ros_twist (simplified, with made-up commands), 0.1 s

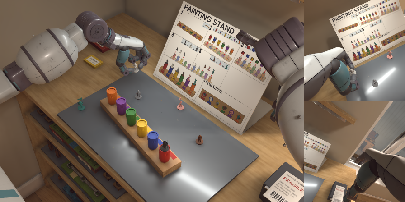R 705 -207 400, 12 1 -99, 99 -10 12, 119, tips 21 -14 152, 30 130 154, 6 130 155. L 723 404 77, 4 -19 -98, -100 0 -4, 8, tips 24 -37 133, 26 -77 135, 9 -55 87. Camera 55 -473 997, 46 55 -70, 76 -65 0

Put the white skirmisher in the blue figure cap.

right_twist: {linear: {x: 0.000, y: 0.000, z: 0.000}, angular: {x: 0.00, y: 0.00, z: 0.00}}
right_gripper: {position: 0.119}
right_thumb: {thumb_x: 0.000, thumb_y: 0.000, thumb_z: 0.000}
right_index: {index_x: 0.000, index_y: 0.000, index_z: 0.000}
right_middle: {middle_x: 0.000, middle_y: 0.000, middle_z: 0.000}
left_twist: {linear: {x: -0.068, y: -0.105, z: 0.055}, angular: {x: -0.01, y: 0.08, z: -1.31}}
left_gripper: {position: 0.006}
left_thumb: {thumb_x: 0.000, thumb_y: 0.000, thumb_z: 0.000}
left_index: {index_x: 0.000, index_y: 0.000, index_z: 0.000}
left_middle: {middle_x: 0.000, middle_y: 0.000, middle_z: 0.000}
